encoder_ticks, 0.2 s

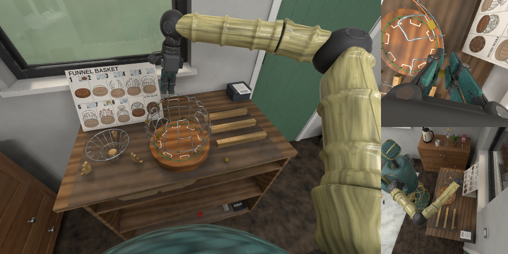R joints 109 33 83 97 -68 -83 -33, 740 -12 1098, -2 19 -98, 99 13 0, 14. Torso joints 606. Base. Head -9 44. Camera 131 -14 1458, 71 -11 -70, -16 -99 0
3290,2418,2997,3156,1276,1108,1668,14,606,0,0,2048,1944,2553

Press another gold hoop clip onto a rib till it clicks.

3291,2418,2997,3155,1275,1108,1668,0,605,0,0,2048,1945,2553
